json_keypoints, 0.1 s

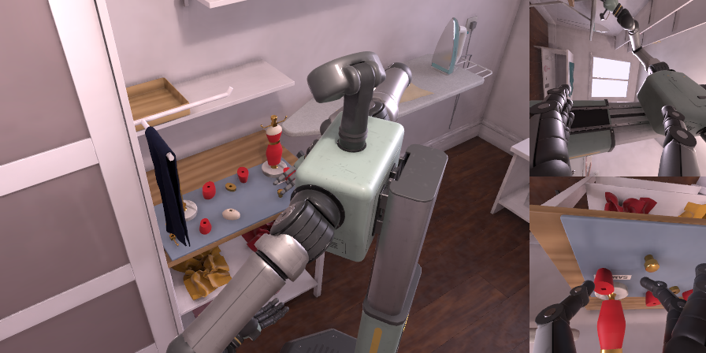R 376 -436 825, 45 -18 -87, 37 93 0, 66, tips 0 -43 145, 23 103 129, 0 41 146, -23 103 129. L 195 139 865, -32 -90 30, 19 25 95, 126, tips 0 76 145, 23 -74 147, 0 -74 147, -23 -74 147. Base. Camera -186 874 2004, 37 -68 -63, -89 -46 -2
{"right": {"points": [322.5, -414.8, 930.0, 360.5, -476.5, 825.1, 392.4, -396.4, 825.0], "thumb": [0.0, -43.3, 144.8], "index": [23.0, 102.6, 128.8], "middle": [0.0, 40.6, 146.4], "ring": [-23.0, 102.6, 128.9]}, "left": {"points": [234.0, 246.4, 828.8, 208.8, 157.4, 934.5, 181.7, 120.3, 795.8], "thumb": [0.0, 75.7, 144.9], "index": [23.0, -74.1, 146.5], "middle": [0.0, -74.1, 146.5], "ring": [-23.0, -74.1, 146.5]}, "base": [0.0, 0.0, 0.000]}

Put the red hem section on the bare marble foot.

{"right": {"points": [335.2, -426.0, 929.4, 372.4, -490.2, 825.6, 407.2, -410.9, 825.1], "thumb": [0.0, -43.0, 145.0], "index": [23.0, 102.6, 128.7], "middle": [0.0, 40.9, 146.4], "ring": [-23.0, 102.7, 128.7]}, "left": {"points": [234.0, 246.3, 828.9, 208.6, 157.2, 934.5, 181.7, 120.2, 795.8], "thumb": [0.0, 75.8, 144.9]}}
